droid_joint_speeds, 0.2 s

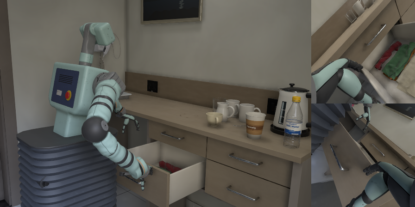R joints -45 44 -3 114 -42 23 52, 193 -337 623, 31 17 -93, 82 45 35, 81, tips 13 -11 103, 18 89 104, 4 90 105. L joints 34 17 -55 130 40 -129 104, 368 0 758, 3 -6 -100, -99 15 -4, 81, tips 13 10 103, 18 -89 104, 3 -90 105. Torso joints 163. Base. Camera -674 -1307 1259, 67 71 -20, 73 -69 2

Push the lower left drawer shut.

[0.11, -0.14, 0.01, -0.07, 0.03, 0.03, -0.05, 0.00, 0.000, 0.000, 0.000, 0.000, 0.000, 0.000, 0.000, 0.000, 0.000, 0.00, 0.00, 0.00, 0.00, 0.00, 0.00, 0.00, 0.00, 0.000, 0.000, 0.000, 0.000, 0.000, 0.000, 0.000, 0.000, 0.000, 0.000, 0.000, 0.000, 0.00]
